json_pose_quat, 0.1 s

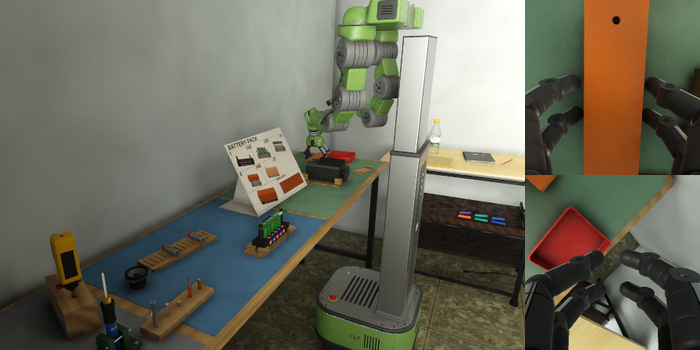R 358 -434 216, 26 -22 -94, 72 -61 34, 14, tips 18 -15 147, 18 15 146, -18 15 147, -18 -15 147. L 389 -233 47, 1 -31 -95, -100 -3 0, 61, tips 18 38 146, 18 -38 146, -18 -38 146, -18 38 146. Base. Camera -357 1649 599, 48 -82 -30, -87 -50 -2
{"right": {"position": [0.358, -0.434, 0.216], "rotation": [0.156, 0.893, 0.415, 0.074], "gripper": 0.014, "thumb": [0.018, -0.015, 0.147], "index": [0.018, 0.015, 0.146], "middle": [-0.018, 0.015, 0.147], "ring": [-0.018, -0.015, 0.147]}, "left": {"position": [0.389, -0.233, 0.047], "rotation": [0.108, 0.710, -0.687, 0.111], "gripper": 0.061, "thumb": [0.018, 0.038, 0.146], "index": [0.018, -0.038, 0.146], "middle": [-0.018, -0.038, 0.146], "ring": [-0.018, 0.038, 0.146]}, "base": [0.000, 0.000, 0.000]}

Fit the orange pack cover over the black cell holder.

{"right": {"gripper": 0.015, "thumb": [0.018, -0.015, 0.146], "index": [0.018, 0.016, 0.147], "middle": [-0.018, 0.015, 0.146], "ring": [-0.018, -0.015, 0.146]}, "left": {"gripper": 0.051, "thumb": [0.018, 0.033, 0.146], "index": [0.018, -0.033, 0.146], "middle": [-0.018, -0.033, 0.146], "ring": [-0.018, 0.033, 0.146]}}
